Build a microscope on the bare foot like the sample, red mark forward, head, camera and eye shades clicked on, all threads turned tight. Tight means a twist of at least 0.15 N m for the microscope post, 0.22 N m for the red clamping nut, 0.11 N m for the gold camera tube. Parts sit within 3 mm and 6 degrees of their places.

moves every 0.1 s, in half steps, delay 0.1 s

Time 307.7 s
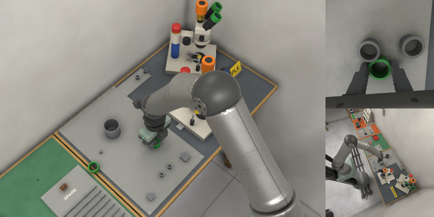C556 R493774399500600500568499574035e526643356

R529444492502510505500
R539436489502518510500
R555418485502528514500
R563406482502536519500
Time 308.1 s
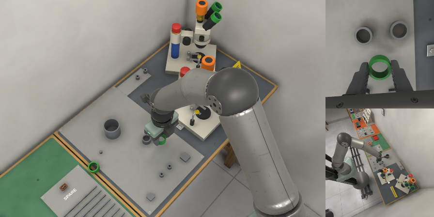C556 R499763397497600502573501569035e534634350

R568400481503538521500
R570400482503538520500
R570402486503540520500
R571400493503542521500
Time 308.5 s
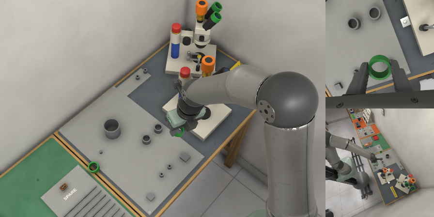C556 R513741393483598508588512546035e554619334

R571402511503542524500
R570406531503542524500
R566414556504542522500
R562422576504542522500
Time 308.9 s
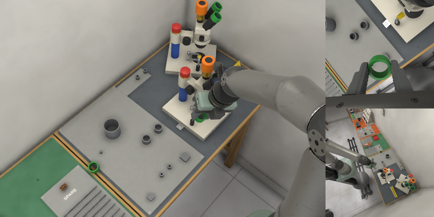C556 R529720395469593518595528517035e568613314

R554436584503538520500
R543450578503532515500
R523478556502522510500
R505506534502510505500
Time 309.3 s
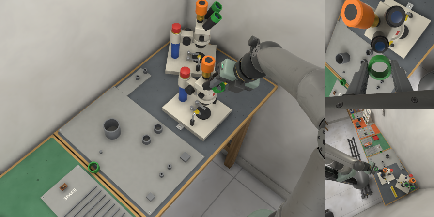C556 R541705412463588530590542491035e570612314

R498512517501504503500
hold
hold
hold
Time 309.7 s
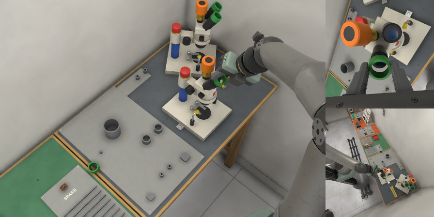C556 R542706417462587533589544486035e570613317

R497502501
R496506503501500498500
R495508502
R495508502
R496508504
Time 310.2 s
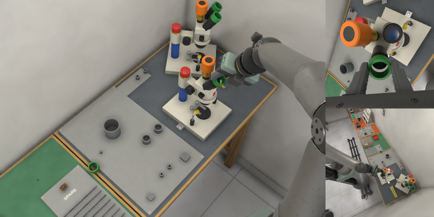C556 R541707417463587533589543486035e569613318

R496510504
R496510503
R496508503
R496508503
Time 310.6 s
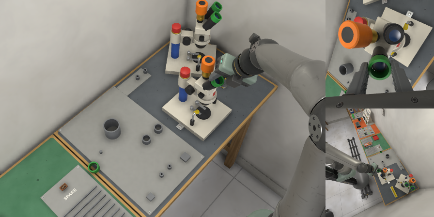C556 R540709418463587533589543486035e569613320

R496508503
R496506503
hold
R500500500
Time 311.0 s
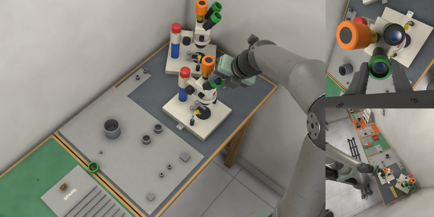C556 R540710418463587533589543486035e568614321

hold
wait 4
R499504502
R496508503
R496512504
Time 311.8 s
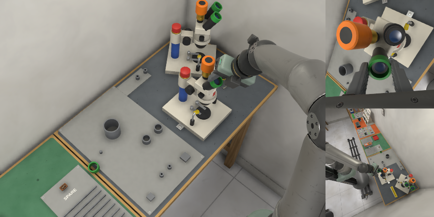C556 R540710418463587533589543486035e568614321

R493516505500500500500
R492518507
R491522509
hold
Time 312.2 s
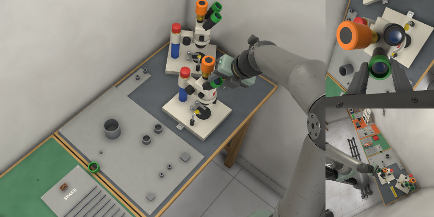C556 R540710418463586534589544486035e568614321

hold
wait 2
R493514505
R496508503
R497504501
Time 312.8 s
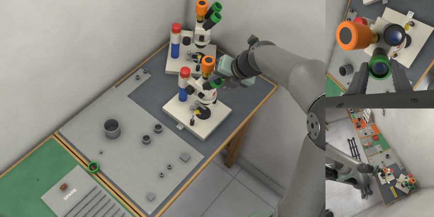C556 R540711418463586534589544486035e568614321

R500500500
hold
hold
R500500500500500500516
hold
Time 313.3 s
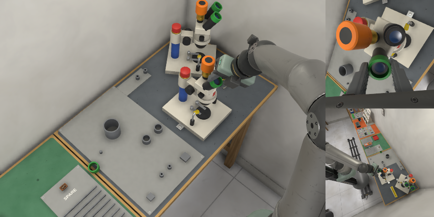C556 R540711418463587533589544486035e568614321

hold
hold
R504490493500498500500
R508474479501496498500
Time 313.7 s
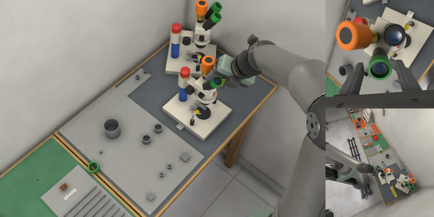C556 R540711418463587533589543486051e568614321

R497478453503486495500
R471506420502468487500
R451528399502456483500
R444538389503450481500
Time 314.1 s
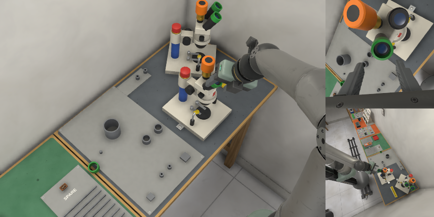C556 R538708408463588530592539498051e570612312

R443540386504448479500
R442540390504448479500
R434542395504446479500
R423546405504444479500
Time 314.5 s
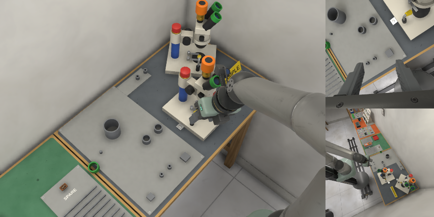C556 R525717384468593519590524535051e572612303

R410548425504442479500
R397550450505442478500
R387550474505444478500
R385550493504446479500
